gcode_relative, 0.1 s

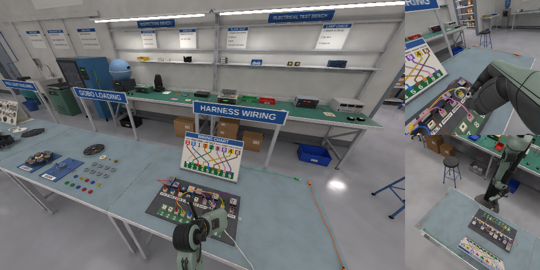R 485 135 1008, 56 35 -75, 48 -88 -6, 2, tips 19 41 148, 21 70 150, 8 54 75, -13 52 67. Base. Head 22 32. Camera 113 34 1675, 78 32 -53, 38 -93 0

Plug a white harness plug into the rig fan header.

G91 G1 X-1.8 Y24.7 Z-4.5 A0.2 B-0.6 C-0.3 S0.0
